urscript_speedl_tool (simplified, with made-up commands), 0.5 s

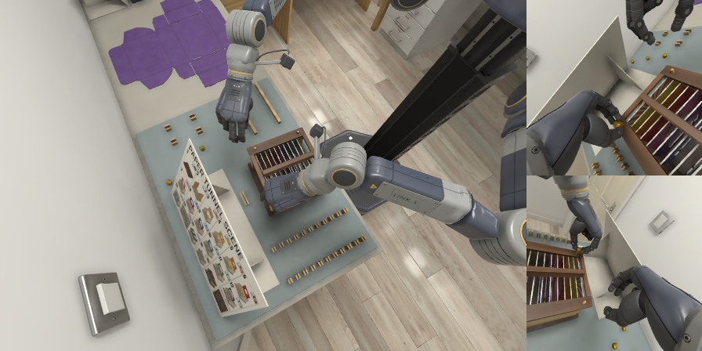R -64 577 326, -3 99 -16, -26 -16 -95, 28, tips 15 26 125, 24 68 126, 7 68 125, -10 40 66, -21 39 60. L 31 629 162, -2 100 -3, 99 3 13, 10, tips 15 -34 124, 24 -59 125, 6 -59 125, -10 -43 56, -22 -42 51. Base. Camera 813, -1 94 33, 100 1 0

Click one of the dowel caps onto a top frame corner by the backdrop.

right: speedl(in_tool([0.000, 0.000, 0.000, 0.00, 0.00, 0.00]), a=5)
right: rq_move(180)
right: set_thumb([0.000, 0.000, 0.000])
right: set_index([0.000, 0.000, 0.000])
right: set_middle([0.000, 0.000, 0.000])
right: set_ring([0.000, 0.000, 0.000])
right: set_little([0.000, 0.000, 0.000])
left: speedl(in_tool([-0.001, 0.000, 0.006, 0.00, 0.00, 0.00]), a=5)
left: rq_move(255)
left: set_thumb([0.000, 0.000, 0.000])
left: set_index([0.000, 0.000, 0.000])
left: set_middle([0.000, 0.000, 0.000])
left: set_ring([0.000, 0.000, 0.000])
left: set_little([0.000, 0.000, 0.000])
set_base([0.000, 0.000, 0.000])
